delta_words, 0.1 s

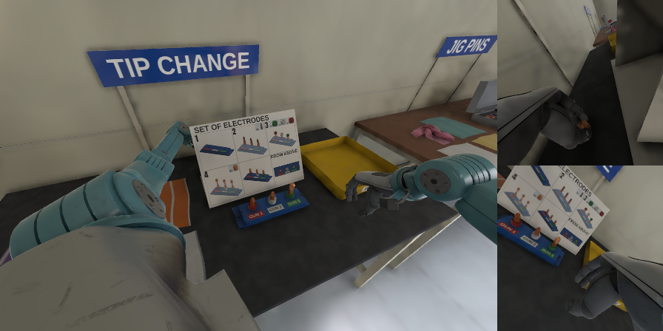R 294 386 310, 0 100 0, -13 0 99, 35, tips 15 22 124, 21 71 125, 4 72 125. L -154 513 693, 26 96 -5, -59 12 -80, 12, tips 15 -32 123, 21 -59 125, 4 -59 125. Base. Head 53 39. Camera 543, 0 63 78, 100 0 0

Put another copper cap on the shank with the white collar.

R open 1t500500500i500500500m500500500 L up 5 tipaway 0 close 12t501492498i500507498m500502499 B500500500 E500500
